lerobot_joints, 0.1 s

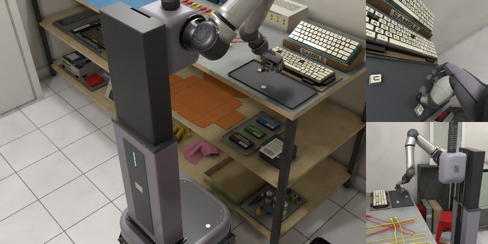R joints 135 13 20 134 -112 -55 158, 400 -161 50, 0 0 -100, 66 -75 0, 11, tips 15 23 90, 15 56 92, 5 37 62, -8 34 56. Torso joints 792. Base. Camera -784 -1043 976, 50 60 -62, 75 -66 -4
{"j1.pos": 135.4, "j2.pos": 13.5, "j3.pos": 19.8, "j4.pos": 133.7, "j5.pos": -111.7, "j6.pos": -55.1, "j7.pos": 158.5, "grip.pos": 14, "thumb_x.pos": 14.6, "thumb_y.pos": 22.7, "thumb_z.pos": 90.4, "index_x.pos": 14.5, "index_y.pos": 56.2, "index_z.pos": 91.5, "middle_x.pos": 5.2, "middle_y.pos": 36.6, "middle_z.pos": 62.5, "ring_x.pos": -8.3, "ring_y.pos": 33.7, "ring_z.pos": 55.5, "t1.pos": 792.0, "forward.pos": 0.0, "left.pos": 0.0, "turn_left.pos": 0.0}

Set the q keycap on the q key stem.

{"j1.pos": 135.0, "j2.pos": 12.8, "j3.pos": 22.1, "j4.pos": 139.4, "j5.pos": -104.9, "j6.pos": -60.5, "j7.pos": 169.8, "grip.pos": 14, "thumb_x.pos": 14.6, "thumb_y.pos": 22.5, "thumb_z.pos": 90.4, "index_x.pos": 14.2, "index_y.pos": 56.5, "index_z.pos": 91.5, "middle_x.pos": 5.2, "middle_y.pos": 36.7, "middle_z.pos": 61.8, "ring_x.pos": -8.3, "ring_y.pos": 33.8, "ring_z.pos": 55.4, "t1.pos": 792.0, "forward.pos": 0.0, "left.pos": -0.1, "turn_left.pos": 0.0}
